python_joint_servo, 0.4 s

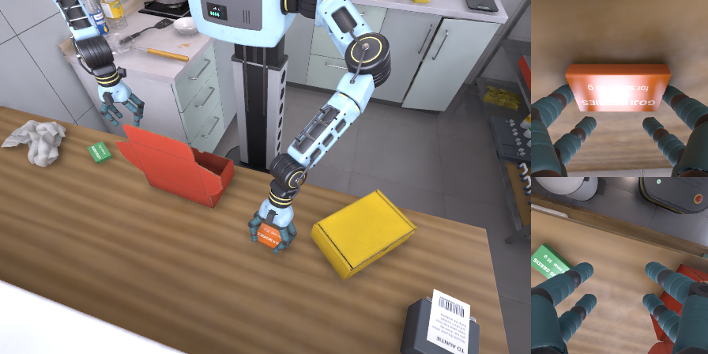R joints 104 59 -122 116 88 -69 -55, 418 -242 136, 0 0 -100, -34 94 0, 49, tips 18 -33 131, 19 32 131, -19 33 131, -19 -33 131. L joints 80 47 -115 75 79 -37 -60, 591 307 23, 37 -6 -93, 15 99 0, 80, tips 18 47 131, 19 -50 131, -19 -33 131, -19 33 131. Torso joints 735. Base. Camera 910 412 730, -58 -21 -79, -36 93 1
right.servo_j([1.821, 1.029, -2.136, 2.024, 1.532, -1.202, -0.954])
right.gripper.move(0.049)
right.move_thumb(0.018, -0.033, 0.131)
right.move_index(0.019, 0.032, 0.131)
right.move_middle(-0.019, 0.033, 0.131)
right.move_ring(-0.019, -0.033, 0.131)
left.servo_j([1.395, 0.818, -2.013, 1.308, 1.375, -0.639, -1.053])
left.gripper.move(0.080)
left.move_thumb(0.018, 0.047, 0.131)
left.move_index(0.019, -0.050, 0.131)
left.move_middle(-0.019, -0.033, 0.131)
left.move_ring(-0.019, 0.033, 0.131)
torso.move(0.735)
base.move(0.000, 0.000, 0.000)

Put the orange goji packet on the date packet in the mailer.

right.servo_j([1.817, 1.029, -2.139, 2.024, 1.526, -1.197, -0.952])
right.gripper.move(0.050)
right.move_index(0.019, 0.033, 0.131)
left.servo_j([1.576, 0.989, -2.023, 1.617, 1.298, -0.795, -0.930])
left.gripper.move(0.067)
left.move_thumb(0.018, 0.043, 0.131)
left.move_index(0.019, -0.044, 0.131)
left.move_middle(-0.019, -0.041, 0.131)
left.move_ring(-0.019, 0.043, 0.131)
torso.move(0.737)
